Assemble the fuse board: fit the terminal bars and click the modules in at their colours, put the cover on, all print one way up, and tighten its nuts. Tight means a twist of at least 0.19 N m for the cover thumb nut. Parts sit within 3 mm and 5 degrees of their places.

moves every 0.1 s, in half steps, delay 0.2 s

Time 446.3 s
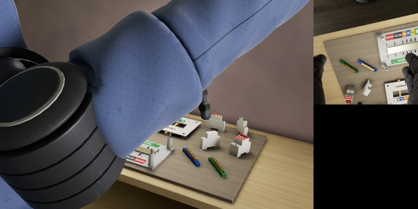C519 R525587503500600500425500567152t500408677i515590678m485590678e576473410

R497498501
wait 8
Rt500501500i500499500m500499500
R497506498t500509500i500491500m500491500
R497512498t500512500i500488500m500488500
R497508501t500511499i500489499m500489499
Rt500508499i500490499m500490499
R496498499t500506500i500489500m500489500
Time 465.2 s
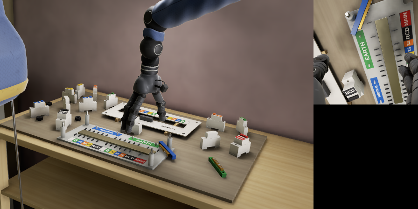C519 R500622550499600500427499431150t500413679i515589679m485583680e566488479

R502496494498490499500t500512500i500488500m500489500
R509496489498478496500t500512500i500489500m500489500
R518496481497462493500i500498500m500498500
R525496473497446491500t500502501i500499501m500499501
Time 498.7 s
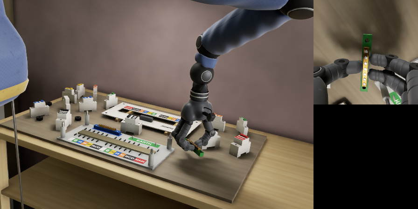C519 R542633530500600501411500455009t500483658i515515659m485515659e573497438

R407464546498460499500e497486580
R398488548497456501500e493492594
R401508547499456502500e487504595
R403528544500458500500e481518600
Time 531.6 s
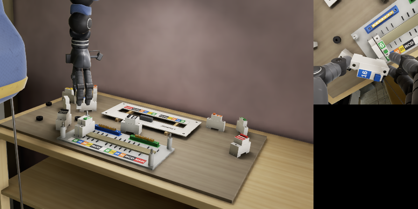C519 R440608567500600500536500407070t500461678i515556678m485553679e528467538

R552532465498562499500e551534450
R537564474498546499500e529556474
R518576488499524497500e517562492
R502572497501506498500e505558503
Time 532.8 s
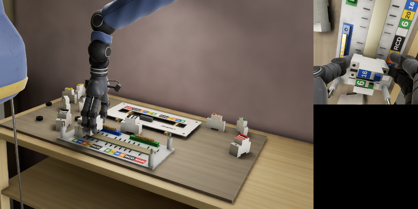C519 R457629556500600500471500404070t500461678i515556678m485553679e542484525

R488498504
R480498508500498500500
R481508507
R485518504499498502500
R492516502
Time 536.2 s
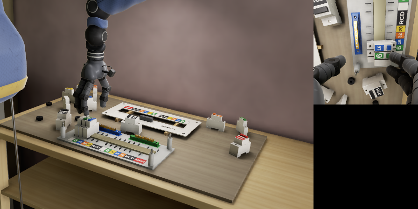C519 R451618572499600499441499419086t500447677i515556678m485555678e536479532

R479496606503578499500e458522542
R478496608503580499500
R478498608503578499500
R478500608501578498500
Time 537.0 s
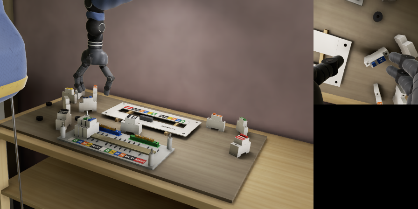C519 R443618621499600499404500528089t500444676i515556678m485555678e514489552

R481498605502578497500e410506548
R480496602504574498500e413514543
R483500587504562498500e418522539
R487506566501548498500e423512533
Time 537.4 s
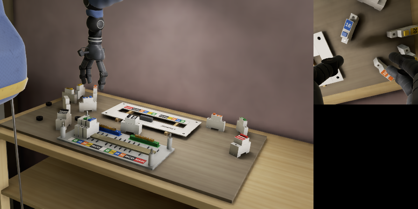C519 R438618645499600499437501578089t500444676i515556678m485555678e497493563

R492510540503530499500e448508523
R497508519504514498500
R498504506
hold
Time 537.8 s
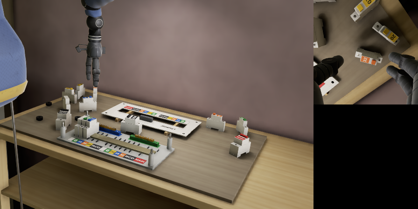C519 R436619660499600499470501595089t500444676i515556678m485555678e482495569

hold
hold
R498510499500500500500
R498524499
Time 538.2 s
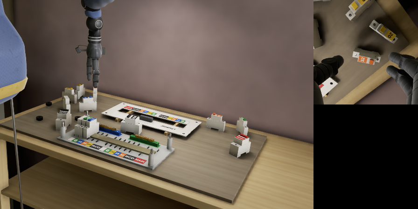C519 R436620661500600500472500596089t500444676i515556678m485555678e481496570

R498540499
R498548499
R498548496
R497538498
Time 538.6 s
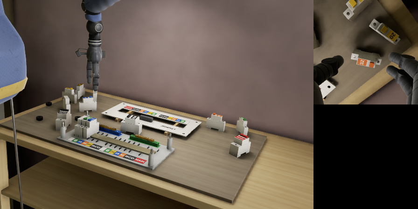C519 R436626662500600500472500596089t500444676i515556678m485555678e480500570

R497524498
R497512498
R498502499
hold
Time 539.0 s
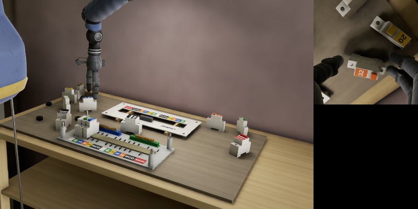C519 R436635662500600500472500596089t500444676i515556678m485555678e478506570

hold
Rt500512500m500489500
Rt500520501m500485501
Rt500522500m500481498
Rt500521499m500480497
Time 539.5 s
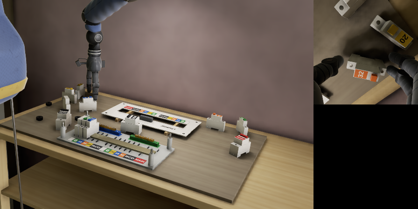C519 R436635662500600500472500596086t500446677i515556678m485553678e478507570

Rt500524496
Rt500522496m500478497
Rm500476497
Rt500519497m500474497
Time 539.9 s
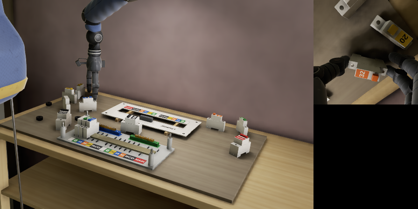C519 R436635662500600500472500596072t500459678i515556678m485550679e478507570

Rt500518497
hold
hold
R498496496
R498492496
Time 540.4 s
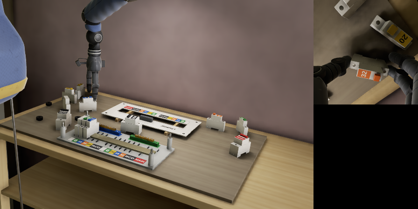C519 R436635662500600500472500596070t500461678i515556678m485552679e478506570

R498484499
R498474499
R498458492500496500500e506474499
R501442481500490500500e519462496
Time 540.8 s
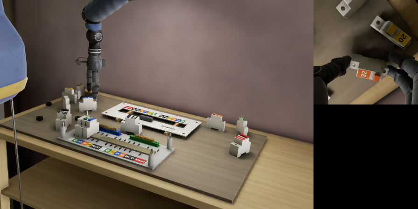C519 R436633662500600500472500596071t500461679i515556678m485552679e479506570

R507430461500474500500e542448487
R513430437500458500500e563436477
R518438416499444502500
R521448403497434501500
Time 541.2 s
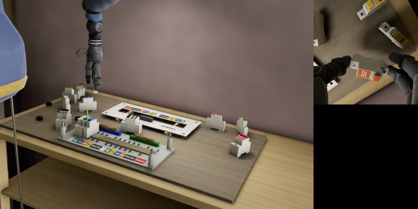C519 R437621655500600501458500591071t500461679i515556678m485552679e486496568

R523460397498430499500
R522472395498428499500e565446457
R522482392497426501500e557452458
R523488390497424501500e556458456
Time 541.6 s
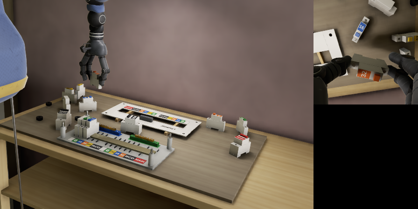C519 R442611634500600502420499560071t500461679i515556678m485552679e504481558

R523494390497424501500
R524498389497424501500
R526498390498426499500
R524498389498426499500e546472453
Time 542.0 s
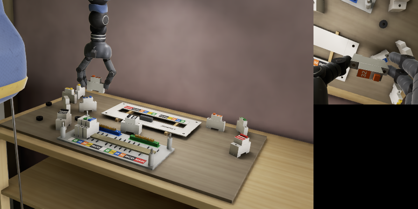C519 R448609610500600501400500506071t500461679i515556678m485552679e518471548

R523498390498424499500
R522498392497426501500e559510443
R524498389497426501500e563520438
R526500390498426499500
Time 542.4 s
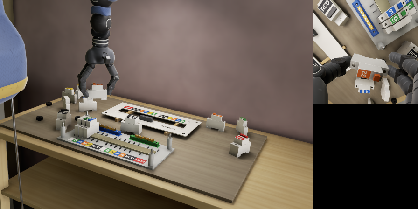C519 R454609586500600501413501451071t500461679i515556678m485552679e528464537

R524498391498426499500e558522435
R520504398498430499500e563538431
R514536428498450499500e538548461
R506566463498474499500e514554493
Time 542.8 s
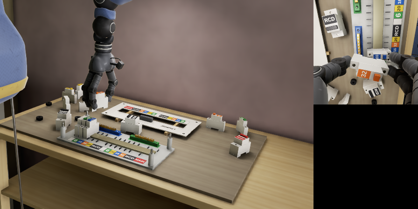C519 R460610561500600501454501411071t500461679i515556678m485552679e542467523

R499574487497490501500e510564499
R497562498e513580492
R499542497e514566486
R499522494
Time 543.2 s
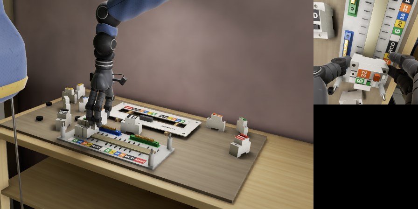C519 R461623554499600500471500404071t500461679i515556678m485552679e546479519

R498508496
hold
hold
hold
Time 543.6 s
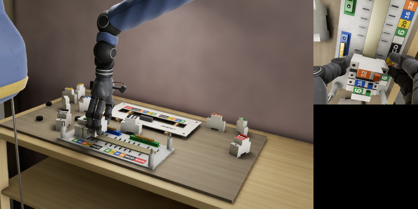C519 R461629554499600500471500404071t500461679i515556678m485552679e548488518

R489496505
R482498509503498499500
R480508508
R485516504500498500500
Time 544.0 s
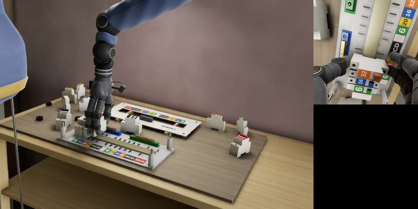C519 R460629555499600500471500404071t500461679i515556678m485552679e547488519

R492514502
R497510501
R498508499
R497508498
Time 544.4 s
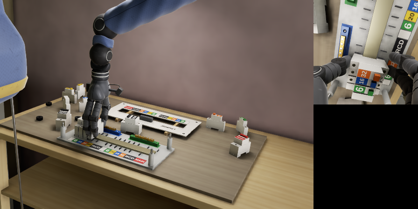C519 R458632556499600500472500404071t500461679i515556678m485552679e545491522

R498508499
R498512499
R498512499
hold
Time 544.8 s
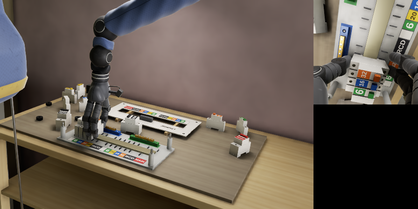C519 R458633556499600501472500404070t500461679i515556678m485553679e545492522

hold
R498504499t500508499m500486500
R498500499t500499500m500499500
R497498498t500498500i500502500m500501500
R498496496t500497500i500503500m500502500
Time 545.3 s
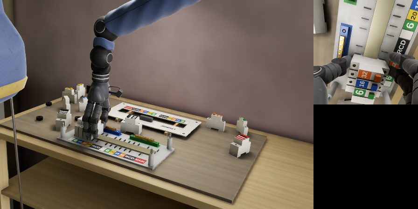C519 R458634556499600500472500404070t500462678i515556678m485553679e545493521

R496490495t500497500i500504500m500502500
R494482494i500501500m500502500e504488498
Rt500498500i500498500m500501500e501488498
Ri500497500m500498500
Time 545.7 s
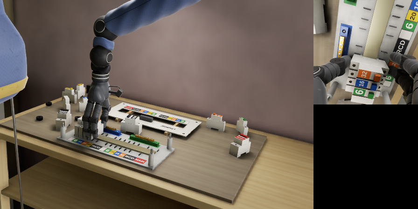C519 R458633556499600500472500404076t500458678i515558678m485556679e545492521

R498496499t500499501
hold
hold
R497488498t500492499
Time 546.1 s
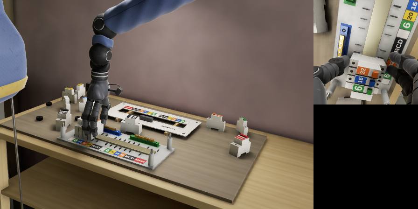C519 R458631555499600501472500404077t500456679i515556678m485556679e545491522

R496476499t500490498
R494456506500496500500t500491498m500500499
R489442517500492500500t500494498
R476442544500480500500
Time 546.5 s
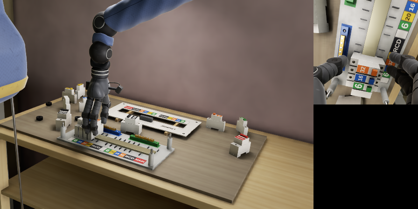C519 R458630555499600501472500404081t500452679i515556678m485555679e545489521

R459454572501468498500m500501500e458462549
R450474589499460497500t500499500e445472564
R447488597498456499500e434486569
R448496600500456500500e439492563
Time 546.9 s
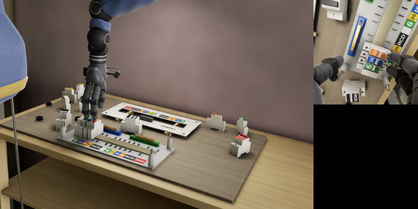C519 R453618565499600501487501401089t500444677i515556678m485555678e540480527

R449498598502456501500e437494559
R448496595503456499500
R447496597503456499500
R446496599501456498500
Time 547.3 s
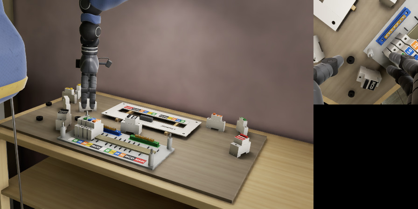C519 R442617587499600499521500402090t500443677i515556678m485555678e525477542

R449498598501456498500
R449496598502454501500e418494551
R449496598502454501500
R447496597503456499500
